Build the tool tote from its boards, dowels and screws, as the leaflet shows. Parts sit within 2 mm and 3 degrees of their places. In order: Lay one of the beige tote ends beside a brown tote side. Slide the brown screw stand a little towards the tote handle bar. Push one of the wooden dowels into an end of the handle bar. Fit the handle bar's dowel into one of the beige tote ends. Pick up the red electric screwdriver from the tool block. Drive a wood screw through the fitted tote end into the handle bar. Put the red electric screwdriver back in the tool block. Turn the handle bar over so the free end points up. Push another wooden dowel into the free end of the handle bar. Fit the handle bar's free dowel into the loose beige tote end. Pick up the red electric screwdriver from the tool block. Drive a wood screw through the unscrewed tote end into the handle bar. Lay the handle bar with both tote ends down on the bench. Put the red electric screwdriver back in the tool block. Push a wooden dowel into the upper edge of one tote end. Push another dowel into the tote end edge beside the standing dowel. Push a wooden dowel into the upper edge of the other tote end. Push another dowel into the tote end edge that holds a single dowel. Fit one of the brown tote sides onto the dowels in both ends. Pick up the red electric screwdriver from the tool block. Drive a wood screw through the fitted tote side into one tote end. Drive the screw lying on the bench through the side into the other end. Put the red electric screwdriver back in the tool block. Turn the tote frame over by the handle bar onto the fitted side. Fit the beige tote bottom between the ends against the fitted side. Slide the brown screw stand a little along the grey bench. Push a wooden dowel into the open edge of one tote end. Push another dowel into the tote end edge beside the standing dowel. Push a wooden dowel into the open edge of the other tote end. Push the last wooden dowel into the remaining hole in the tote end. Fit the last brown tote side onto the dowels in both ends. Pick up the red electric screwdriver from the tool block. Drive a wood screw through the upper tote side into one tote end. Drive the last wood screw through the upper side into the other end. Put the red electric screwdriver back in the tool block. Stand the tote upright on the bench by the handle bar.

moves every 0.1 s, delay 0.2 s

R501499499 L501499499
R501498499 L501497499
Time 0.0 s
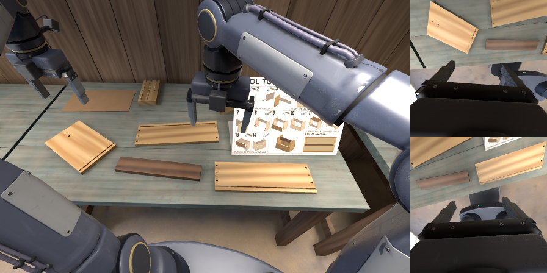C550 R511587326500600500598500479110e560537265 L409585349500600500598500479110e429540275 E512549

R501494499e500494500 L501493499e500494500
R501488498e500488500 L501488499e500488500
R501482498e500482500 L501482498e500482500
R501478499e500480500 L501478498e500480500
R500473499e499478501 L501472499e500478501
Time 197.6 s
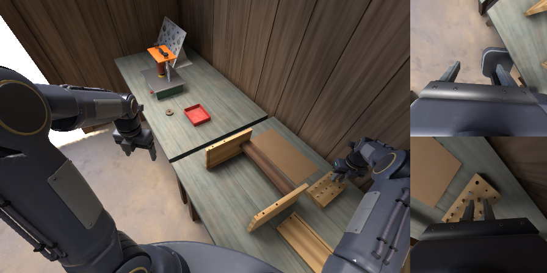C550 R650701349500600500598500479020e613598297 L446645344499600500598501479086e443538282 E512549

hold
hold
R499499500500500500480
hold
hold
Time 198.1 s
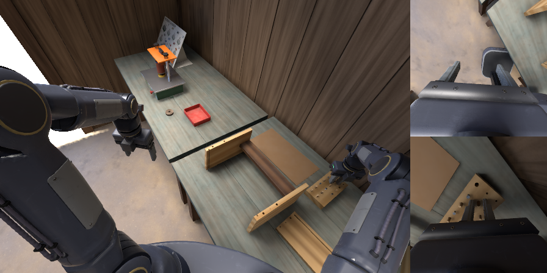C550 R650704349500600500598500479020e613599297 L446645344499600500598501479086e443538282 E512549

hold
hold
hold
hold
hold
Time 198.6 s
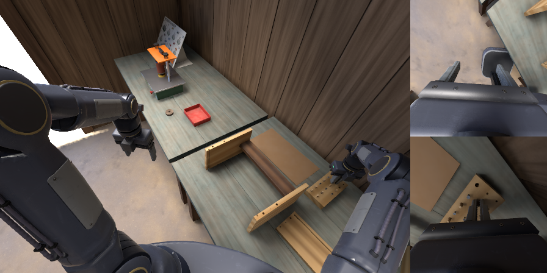C550 R650704349500600500598500479006e613600297 L446645344499600500598501479086e443538282 E512549

R500487499
R500475499
R499467499
R495467499
R486473502
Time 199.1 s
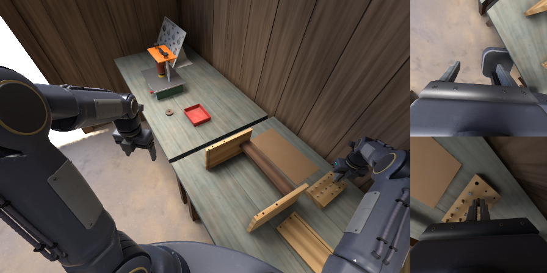C550 R650696349500600500598500479006e612593296 L446645344499600500598501479086e443538282 E512549

R475481504
R462485506
R452486508
R443486510
R439485511
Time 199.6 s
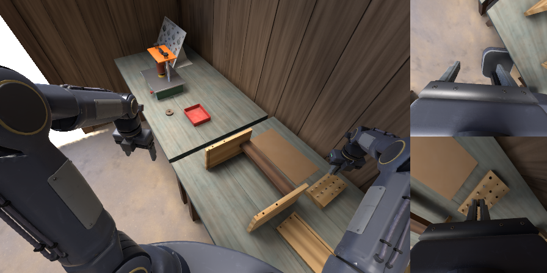C550 R635685352500600500598500479006e604580296 L446645344499600500598501479086e443538282 E512549

R437485512
R438485511
R437485511
R437484512
R439485511
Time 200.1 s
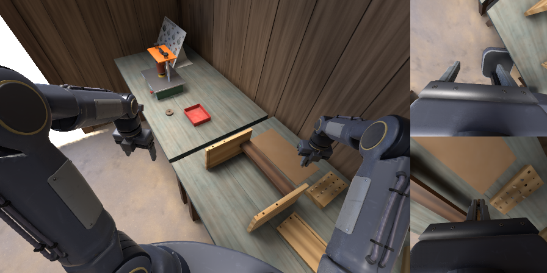C550 R602677359500600500598500479006e588569299 L446645344499600500598501479086e443538282 E512549

R441486510
R451488508
R458490507
R459490507
R454488508
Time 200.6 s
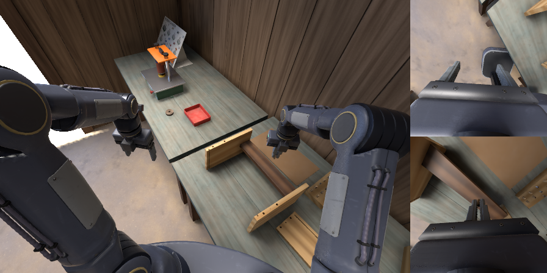C550 R576671364500600500598500479006e575565301 L447645344499600500598501479086e443538282 E512549

R446487510
R440486511
R439485511
R437484511
R439485511
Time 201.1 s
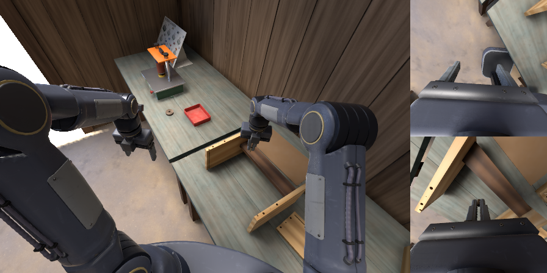C550 R545664370500600500598500479006e557565303 L447645344499600500598501479086e443538282 E512549

R440486511
R447488510
R455493508
R474503504
R490512501
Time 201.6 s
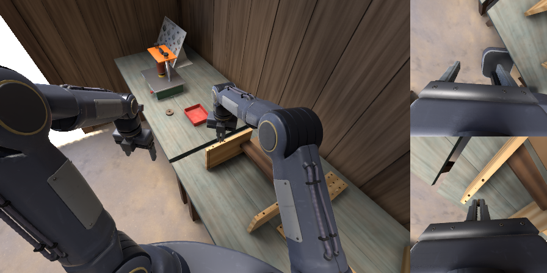C550 R515658376500600500598500479006e541573306 L447645344499600500598501479086e444538282 E512549

R500511499
R501504499
hold
hold
hold
hold
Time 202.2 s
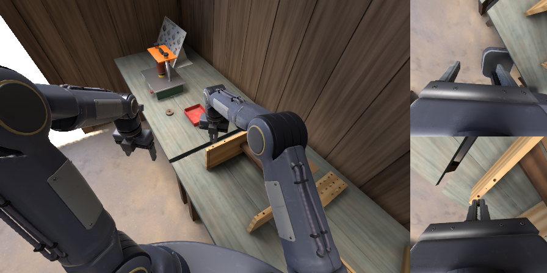C550 R512661376500600500598500479006e539575307 L447645344499600500598501479086e444538282 E512549

hold
R502499498
R503500498
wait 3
R500505499
R500511499
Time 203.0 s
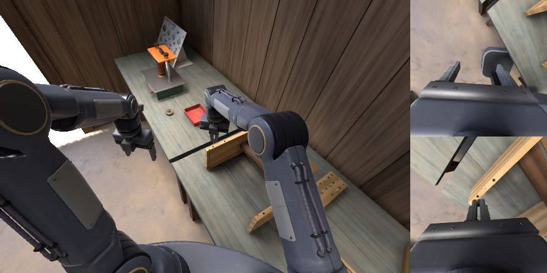C550 R513662376500600500598500479006e539575307 L447645344499600500598501479086e444538282 E512549

R501513499
R501511499
R501509499
R500508499
R501506499
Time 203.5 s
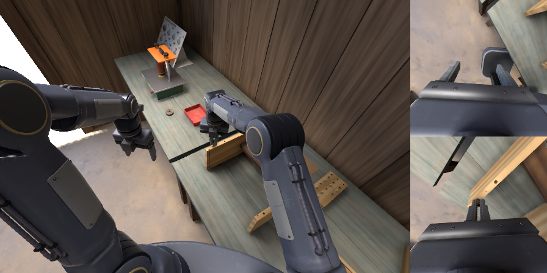C550 R513668376500600500598500479006e539578309 L447645344499600500598501479086e444538282 E512549

hold
hold
R501496499
R501486499
R501478499
R500479498
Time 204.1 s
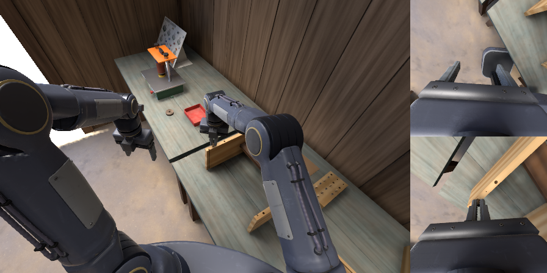C550 R513667376500600500598500479006e539577308 L447645344499600500598501479086e444538283 E512549

R500490498
R501500499
R501503499
hold
hold
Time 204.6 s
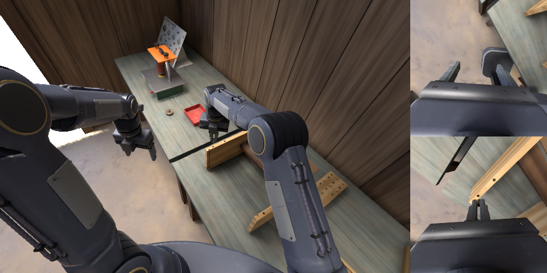C550 R513661376500600500598500479006e539575307 L447645344499600500598501479086e444538282 E512549

hold
hold
R501505499
R500512499
R500514499
R500512499
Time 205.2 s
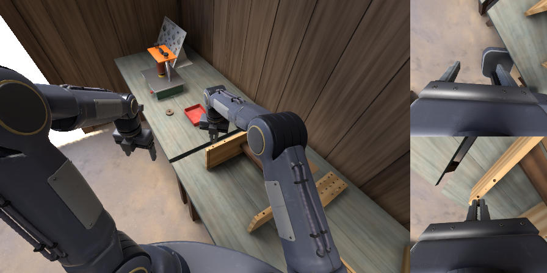C550 R512664376500600500598500479006e539576308 L447645344499600500598501479086e444538282 E512549

R501510499
R501509499
hold
hold
hold
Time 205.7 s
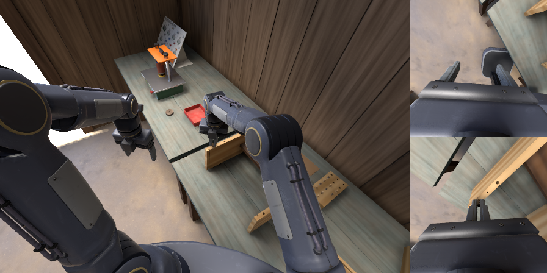C550 R512669377500600500598500479006e538579309 L447645344499600500598501479086e444538283 E512549

R501504499
R501505499500500500510
R502505499500500500507
hold
hold
hold
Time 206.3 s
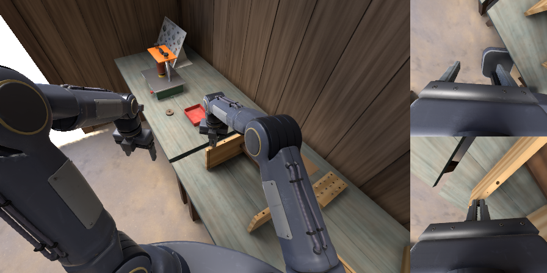C550 R512669377500600500598500479006e538579310 L447645344499600500598501479086e444538283 E512549

hold
R500496498
R500488498
R499482498
R496487499
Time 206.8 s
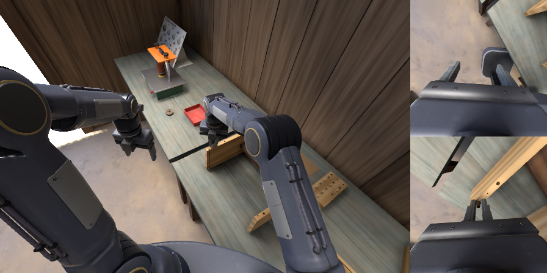C550 R512669376500600500598500479013e538579309 L447645344499600500598501479086e444538282 E512549

R492499500
R494509500
R497513499
R499516499
R499517499
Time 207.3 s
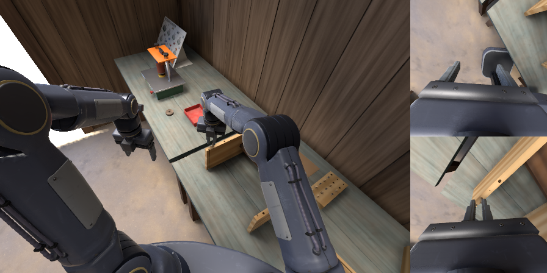C550 R510667377500600500598500479014e537579309 L447645344499600500598501479086e444538283 E512549

R499518499
R499519499
R499521499500500501500
R499523499
R499525499
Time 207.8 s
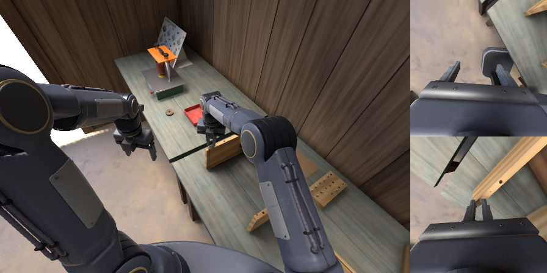C550 R510669378501600500598499479014e536581311 L447645345499600500598501479086e444538284 E512549

R499526499
R499525499
hold
hold
R499513498
R499502498
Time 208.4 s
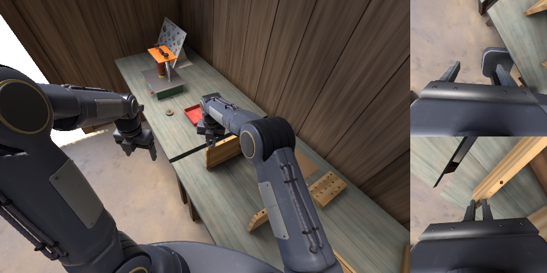C549 R510670378501600501598499479014e536582311 L447645345499600500598501479086e444538284 E512549

R499488499
R502476498
R513477495 L500498497500500500500
R524489491
R536501490
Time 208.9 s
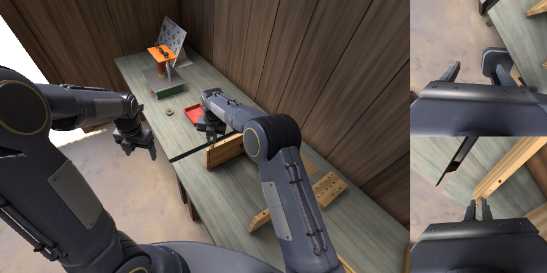C550 R512663376500600500598500479013e539576307 L447645344499600500598501479086e444538282 E512549

R544507487500500500503
R553510485
R557511483
R558512483
R559513483
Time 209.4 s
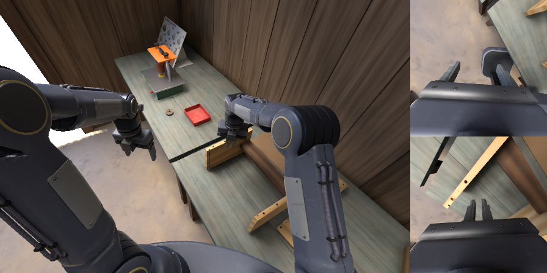C550 R536667370500600500598500479016e553567304 L447645344499600500598501479086e444538282 E512549

R560513483
R560512483
R558511483
R558512483500500500503
R552511484
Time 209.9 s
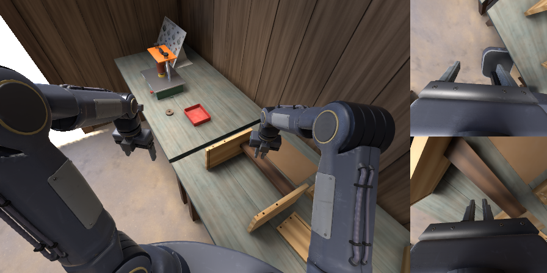C550 R567674361500600500598500479016e570564301 L446645344499600500598501479086e443538282 E512549

R546509486
R539508488
R537508489
R543509488
R551510486
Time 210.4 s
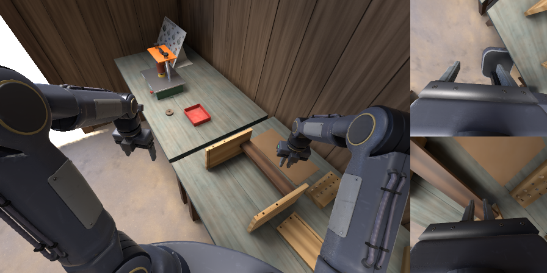C550 R591679354500600500598500480019e584566298 L446645344499600500598501479086e443538283 E512549

R557511484
R557512483
R559513483
R557512484
R559512483
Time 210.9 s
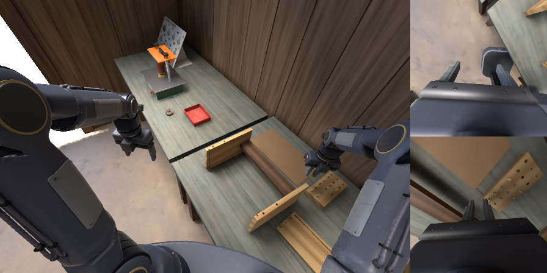C550 R620685347499600500598501480019e599572294 L446645344499600500598501479086e443538283 E512549

R556512483
R546513486
R535513489
R519515494
R506515498
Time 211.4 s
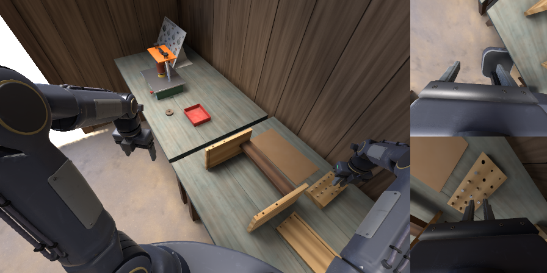C550 R647693339499600500598501480019e613583290 L446645344499600500598501479086e443538283 E512549

R499510500
hold
hold
hold
hold
hold
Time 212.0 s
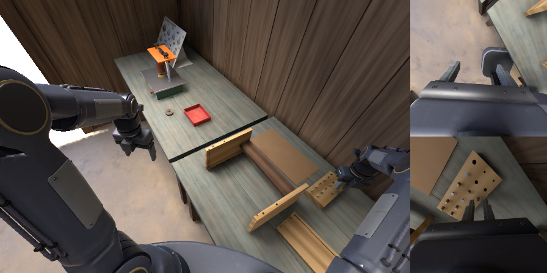C550 R648697339500600500598500479019e614586290 L446645344499600500598501479086e443538283 E512549

R498499500
hold
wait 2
R498507499
R498514499
R498516499
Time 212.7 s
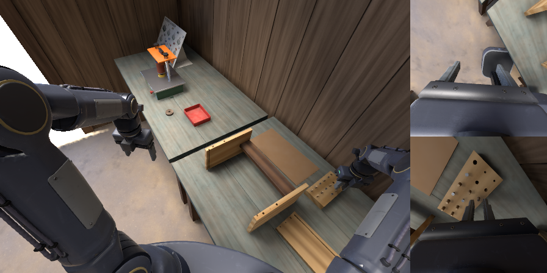C550 R648698339500600500598500480019e614587291 L446645344499600500598501479086e443538283 E512549

R499513500
R499507500
hold
hold
R500499499500500500481
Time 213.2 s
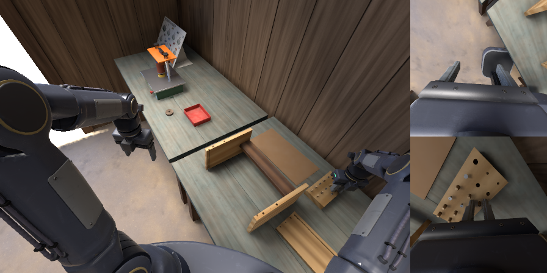C550 R647704339500600500598500479019e614591292 L446645344499600500598501479086e443538283 E512549

R500499499
hold
hold
hold
hold
hold
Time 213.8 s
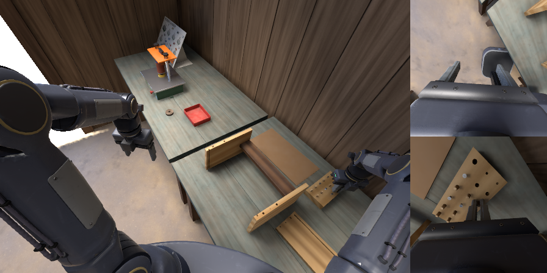C550 R647704339500600500598500479006e614591292 L446645344499600500598501479086e443538283 E512549

R499499499
hold
hold
R499488499
R499476499
R499468500
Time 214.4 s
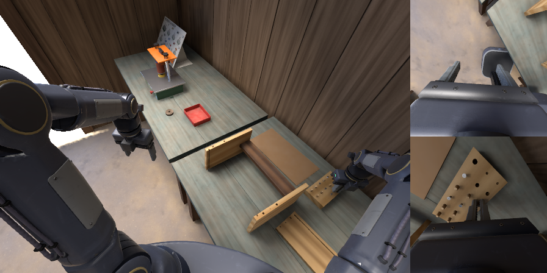C550 R647704339500600500598500479006e614591292 L446645344499600500598501479086e443538283 E512549

R497468500
R489473503
R480479507
R469484511
R460487513
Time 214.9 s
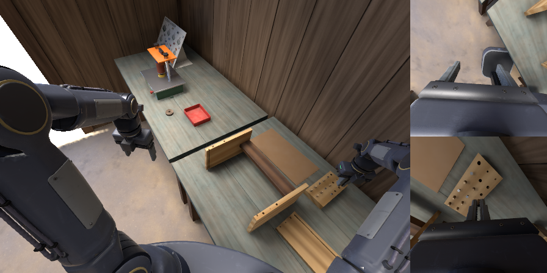C550 R643688341500600500598500479006e610579290 L446645344499600500598501479086e443538283 E512549

R451487517
R445485520
R444484520
R442484520
R444485519
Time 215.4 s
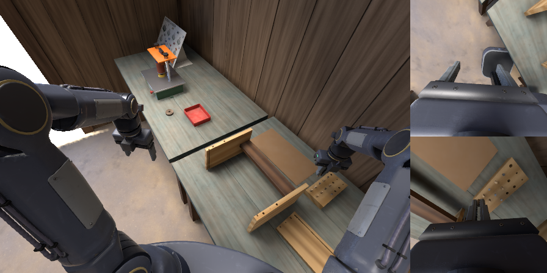C550 R617681350500600500598500479006e597570294 L446645344499600500598501479086e443538283 E512549

R444485520
R444485520
R448485518
R456487515
R463490512
